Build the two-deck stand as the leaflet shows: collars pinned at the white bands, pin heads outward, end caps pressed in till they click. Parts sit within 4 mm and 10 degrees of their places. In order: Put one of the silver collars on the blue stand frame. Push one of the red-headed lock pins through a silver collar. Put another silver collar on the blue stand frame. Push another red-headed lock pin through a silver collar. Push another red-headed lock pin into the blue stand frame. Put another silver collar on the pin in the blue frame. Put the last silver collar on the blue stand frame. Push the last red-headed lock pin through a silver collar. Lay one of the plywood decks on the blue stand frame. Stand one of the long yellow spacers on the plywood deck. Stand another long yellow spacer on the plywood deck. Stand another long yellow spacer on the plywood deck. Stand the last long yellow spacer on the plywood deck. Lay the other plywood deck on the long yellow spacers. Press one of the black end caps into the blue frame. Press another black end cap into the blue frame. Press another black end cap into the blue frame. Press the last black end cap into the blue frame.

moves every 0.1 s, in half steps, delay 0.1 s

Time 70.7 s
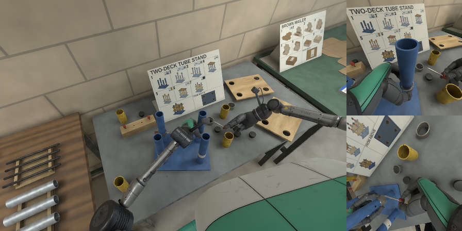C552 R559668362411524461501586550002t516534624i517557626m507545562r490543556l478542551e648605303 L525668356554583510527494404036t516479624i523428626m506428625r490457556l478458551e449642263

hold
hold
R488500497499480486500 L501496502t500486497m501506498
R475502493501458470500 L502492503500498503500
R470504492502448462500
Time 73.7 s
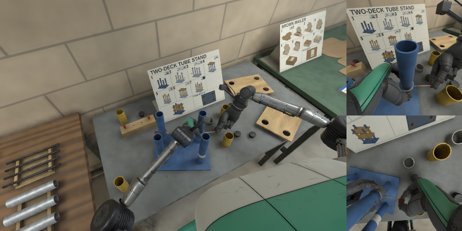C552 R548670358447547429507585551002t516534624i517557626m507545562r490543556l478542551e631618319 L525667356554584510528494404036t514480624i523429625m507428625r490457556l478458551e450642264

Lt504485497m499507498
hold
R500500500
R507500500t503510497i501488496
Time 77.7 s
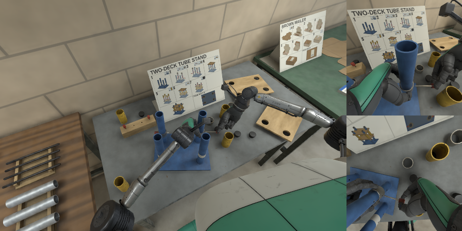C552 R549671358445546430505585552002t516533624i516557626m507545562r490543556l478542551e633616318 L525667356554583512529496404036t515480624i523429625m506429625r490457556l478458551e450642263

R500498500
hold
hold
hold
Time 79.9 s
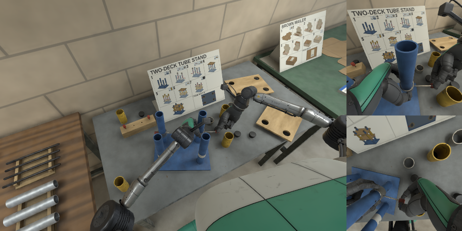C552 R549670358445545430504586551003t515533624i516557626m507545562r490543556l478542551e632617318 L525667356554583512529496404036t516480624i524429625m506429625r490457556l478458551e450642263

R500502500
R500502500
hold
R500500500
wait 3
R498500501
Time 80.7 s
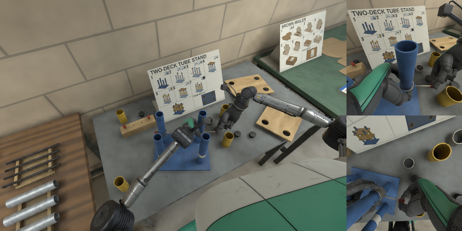C552 R549671359445545430504586551003t515533624i516557626m507545562r490543556l478542551e632617318 L525667356554583512529496404036t516480624i524429625m506429625r490457556l478458551e450642263

hold
R496500501
R494498499
R494498499
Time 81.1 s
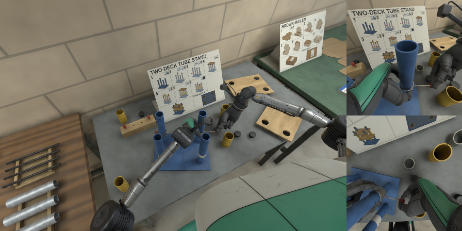C552 R548671359445545429504586551002t515533624i516557626m507545562r490543556l478542551e632617319 L525667357554583512529496404036t515480624i524429625m506429625r490457556l478458551e450642263

hold
hold
R502498499
R504498499
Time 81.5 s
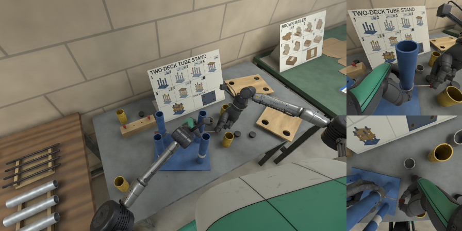C552 R548671359445545429504586551002t515533624i516557626m507545562r490543556l478542551e632617319 L525667357554583512529496404036t515480624i524429625m506429625r490457556l478458551e450642263

R504498499
R503496500
hold
hold
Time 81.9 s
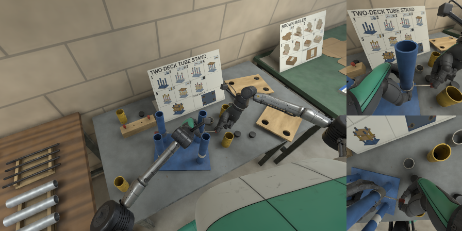C552 R549670359445545430504586551002t515533624i516557626m507545562r490543556l478542551e632617318 L525667356554583512529496404036t516480624i524429625m506429625r490457556l478458551e450642263

hold
Lt501485497i498509498m501506498
R497498500
R494498499
R494500499
R497500500
hold
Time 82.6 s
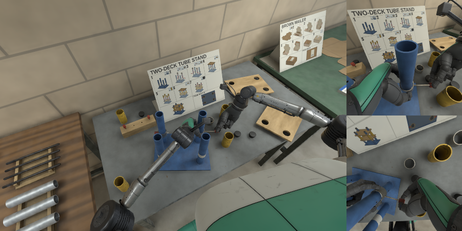C552 R548670359445545429504586551002t515533624i516557626m507545562r490543556l478542551e632617319 L525667356554583512529496404036t515480624i523429625m507429625r490457556l478458551e450642263

hold
R500500500 L500500500
L500502500
R497502500
R494500499
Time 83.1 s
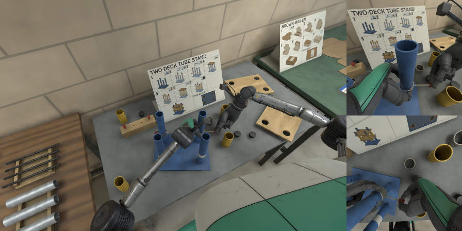C552 R547670359445545430504586551002t515533624i516557626m507545562r490543556l478542551e632617319 L525667357554583512529496404036t515480624i523429625m507429625r490457556l478458551e450642263

R494500499
hold
R497500500
hold
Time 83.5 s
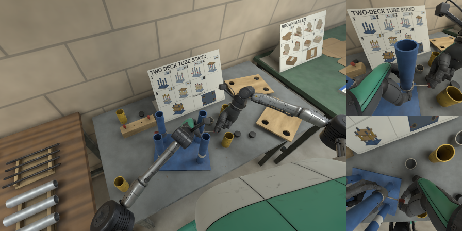C552 R547671359445545430504586551002t515533624i516557626m507545562r490543556l478542551e631618319 L525667357554583512529496404036t515480624i523429625m507429625r490457556l478458551e450642263

hold
R500498500
R497498500
R489498498
R479500498
R473500500
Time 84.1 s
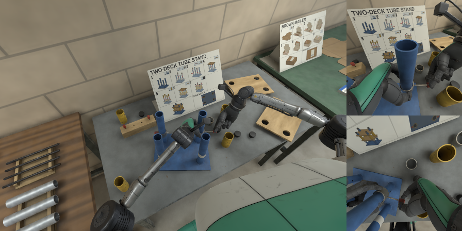C552 R545670359445545430504586551002t515533624i516557626m507545562r490543556l478542551e630618320 L525667357554583512529496404036t515480624i523429625m507429625r490457556l478458551e450642263

R473498500
R476498498502500499500
R482500498
R484498499
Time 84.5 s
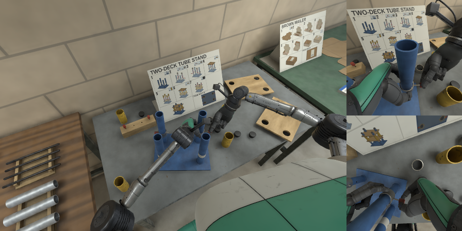C552 R540670359445545430505586551002t515533624i516557626m507545562r490543556l478542551e627619322 L525667357554583512529496404036t515480624i523429625m507429625r490457556l478458551e450642263

R487498499
hold
hold
hold
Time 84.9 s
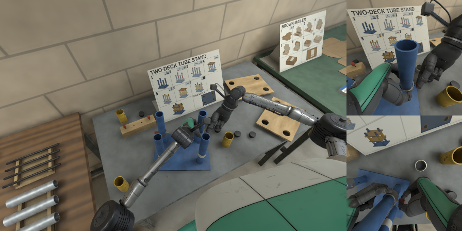C552 R537670359445546430505585552003t515533624i516557626m507545562r490543556l478542551e625620323 L525667357554583512529496404036t515480624i523429625m507429625r490457556l478458551e450642263

R496498498499500498500
R492500499
R490500500
R493498500
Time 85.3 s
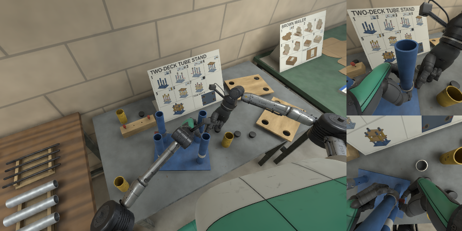C552 R536670359446546429505586551002t515533624i516557626m507545562r490543556l478542551e624620323 L525667357554583512529496404036t515480624i523429625m507429625r490457556l478458551e450642263

R497498500
hold
hold
Rt501505498i501494498 Lt500493499i500504499m500503499
Rt499500500i500499500 Lt501500500i500501500m500501500
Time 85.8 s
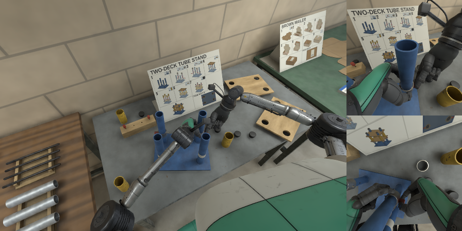C552 R535670359446546430505586551003t515533624i516557626m507545562r490543556l478542551e624620324 L525667357554583512529496404036t515480624i523429625m507429625r490457556l478458551e450642263

Rt500499500i500501500 Lt500501500i500499500m500499500
Rt500499500i500502500 Lt500501500i500498500m500498500
Rt501498500i500502500 Lt500501500i500497500m500497500
Rt500497500i499503500 Lt500502500i500497500m500497500
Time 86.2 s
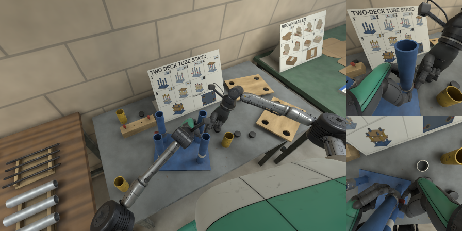C552 R535670359446546430505586551005t515532624i516559626m507545562r490543556l478542551e624620324 L525667357554583512529496404040t515482624i523427625m507427625r490457556l478458551e450642263

Rt500494500i499509499m500499504r500499504l500499503 Lt500506500i500493500m500493500r500502504l501502502
Rt500496500i499508499 Lr500501503l500501503
Rt500498500i500505500m500499508r500497504l501498506 Lt500503500i500495500r500502507l501502506
Rm500500504r500499505l500499503 Lm499498500l500501504
